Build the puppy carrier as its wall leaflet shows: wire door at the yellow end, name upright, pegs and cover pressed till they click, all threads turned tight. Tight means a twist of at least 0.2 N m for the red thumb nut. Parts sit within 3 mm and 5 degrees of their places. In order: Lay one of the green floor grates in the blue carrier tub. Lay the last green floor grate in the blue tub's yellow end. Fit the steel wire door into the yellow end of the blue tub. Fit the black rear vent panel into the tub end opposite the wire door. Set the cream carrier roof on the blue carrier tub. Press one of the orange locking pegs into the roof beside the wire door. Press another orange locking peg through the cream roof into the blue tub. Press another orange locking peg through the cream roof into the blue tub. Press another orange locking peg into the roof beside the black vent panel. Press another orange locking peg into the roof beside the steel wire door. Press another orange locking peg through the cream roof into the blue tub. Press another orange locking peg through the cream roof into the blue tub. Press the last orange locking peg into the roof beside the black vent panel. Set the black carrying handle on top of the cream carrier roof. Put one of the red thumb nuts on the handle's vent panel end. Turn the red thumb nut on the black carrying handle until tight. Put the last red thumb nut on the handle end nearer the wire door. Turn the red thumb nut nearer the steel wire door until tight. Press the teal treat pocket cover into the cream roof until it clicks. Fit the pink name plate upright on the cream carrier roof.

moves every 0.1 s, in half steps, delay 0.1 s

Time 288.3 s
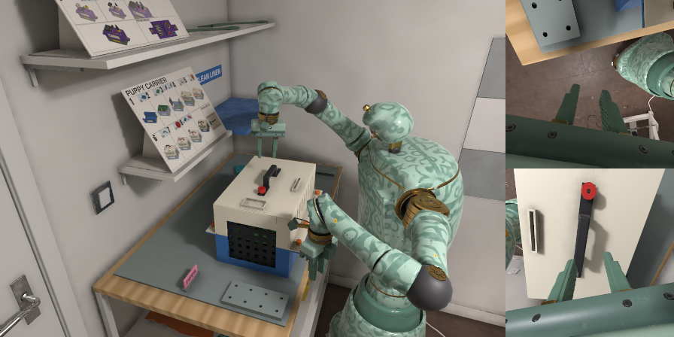C527 R512626529495600504400495496039e562590581 L545681435500600499574501567031e591639381

R525474620505494504500
R522488617505494504503
R516506611507492504500
R513522604507490504500
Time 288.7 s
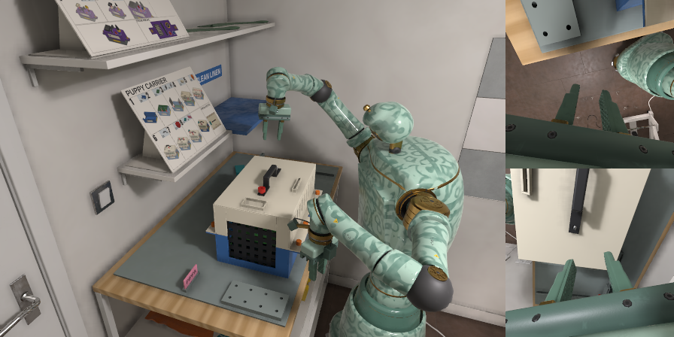C527 R517622554491599507401492491042e571589602 L545681435500600499574501567031e591639381

R509542596508486502500
R507558590508484502500
R503572584508484502500
R501582582508484502500
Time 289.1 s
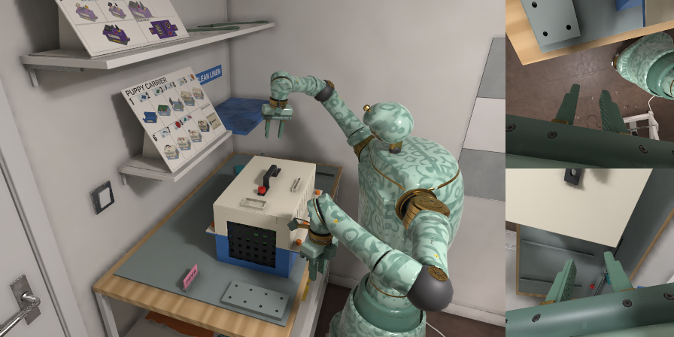C527 R519632575488599511403490479042e577596620 L545681435500600499574501567031e591639381

R501588582508482502500
R502586580508482502500
R502586580508482502500e522568559
R499586581508482502500e526572555
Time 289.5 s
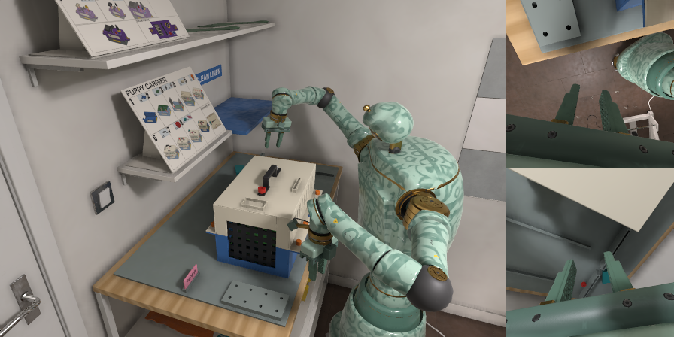C527 R519652592484598514407490466042e582610634 L545681435500600499574501567031e591639381

R499586581508482502500
R502586580508482502500
R502586578506482502500
R499586581506482502500
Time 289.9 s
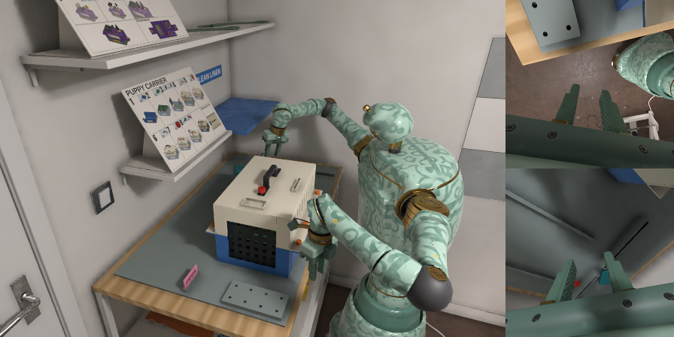C527 R519671610481597517413491452042e590625644 L545681435500600499574501567031e591639381

R499586581508482502500
R499584581508482502500e536562525
R497572582508480502500
R494558584508478502500
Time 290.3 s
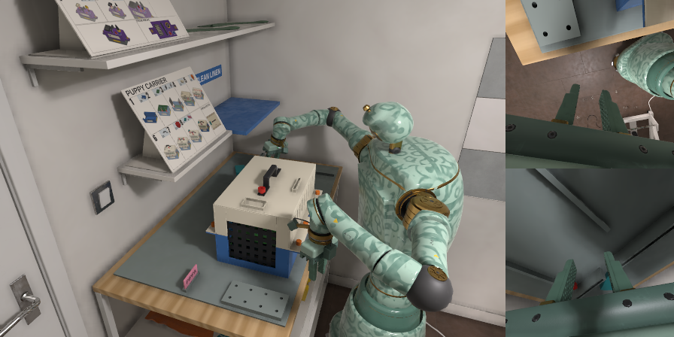C527 R519690627478596518421493440042e598637649 L545681435500600499574501567031e591639381

R492542577506478502500
R490528570506478502500
R488518571505476504500
R485512573506474502500
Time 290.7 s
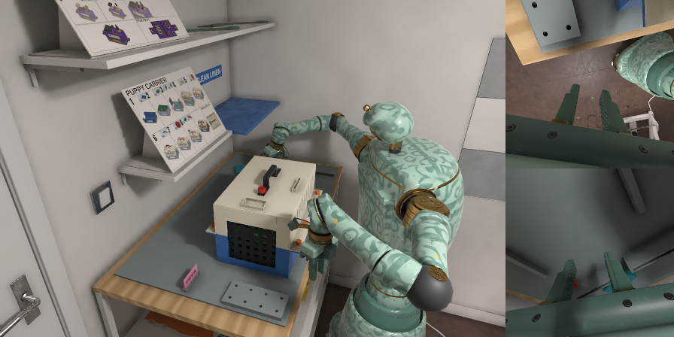C527 R517699644474595518432495426042e603642650 L545681435500600499574501567031e591639381

R484508575506474502500
R483504574504472501500
R482502576504472501500
R484502570506474502500
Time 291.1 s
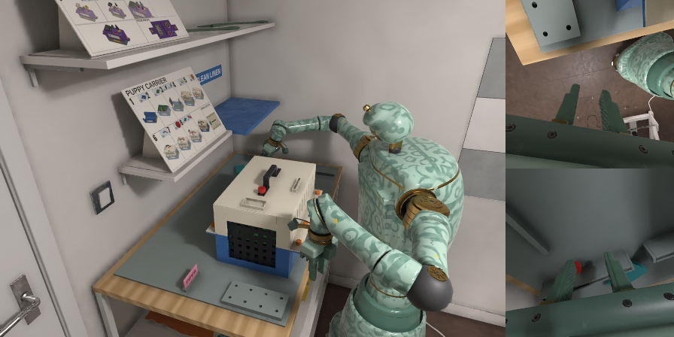C527 R514701661470594514449497414042e602642650 L545681435500600499574501567031e591639381

R488502557506478502500
R490500541504484501500
R494498521502492501500
hold
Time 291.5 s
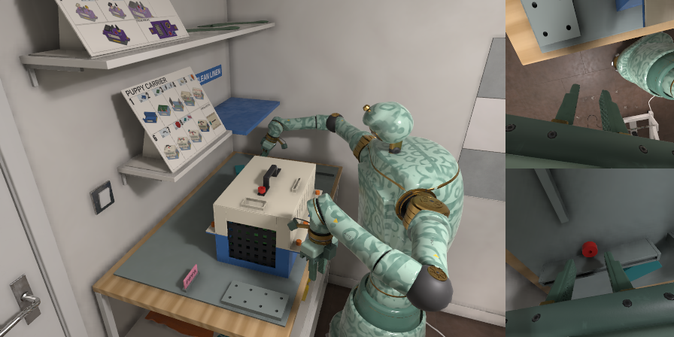C527 R511702672468594512462499407042e599641649 L545681435500600499574501567031e591639381

hold
hold
R497508495500498500500
R494518492
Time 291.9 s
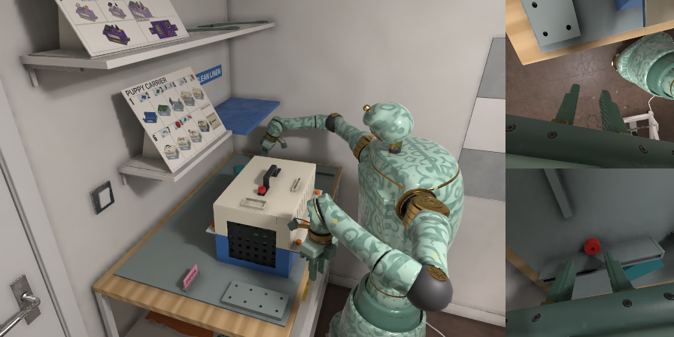C527 R511702672468594512463500407042e598641649 L545681435500600499574501567031e591639381

R496530493
R501536498
R502528501
R500518500
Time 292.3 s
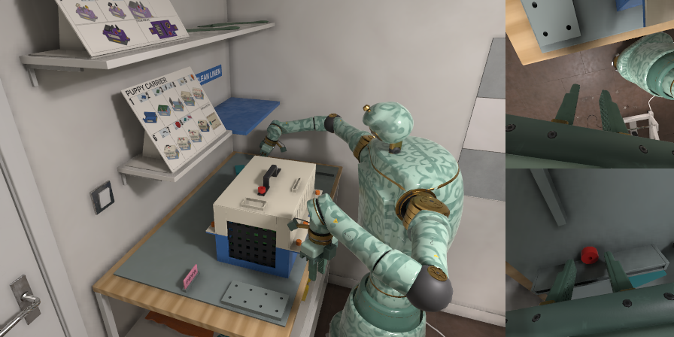C527 R510708671468594512464500407042e597642649 L545681435500600499574501567031e591639381

R500510500
R500504500
hold
hold
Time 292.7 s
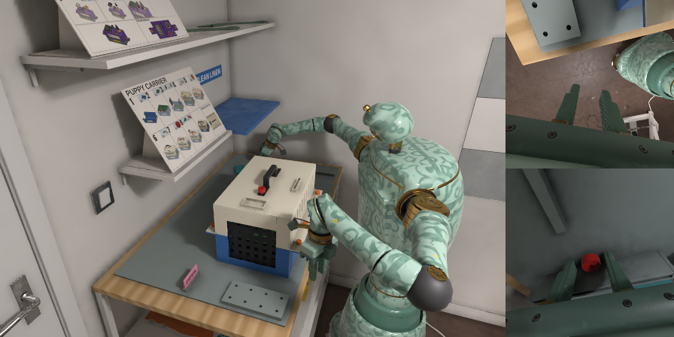C527 R510711671468594512464500407042e597642649 L545681435500600499574501567031e591639381

R501500498501500498460
R501500498501500498460
R502498501500500500472
hold
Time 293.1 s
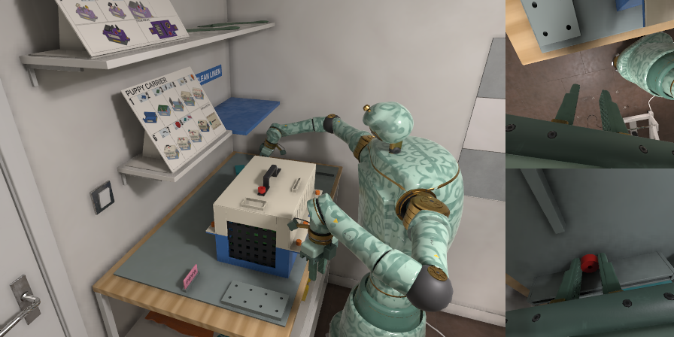C527 R510711671469594512464500407025e596642648 L545681435500600499574501567031e591639381

hold
hold
R501480498
R505462491502498499500
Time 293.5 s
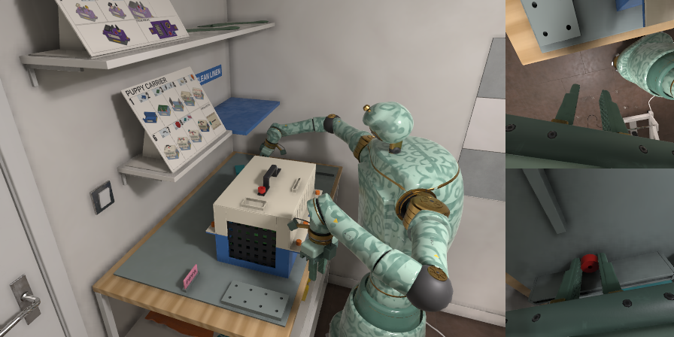C527 R510710671468594512464500407025e597642649 L545681435500600499574501567031e591639381

R514460465507492492500
R526470433509486482500
R533478410511482476500
R538480399514480475500
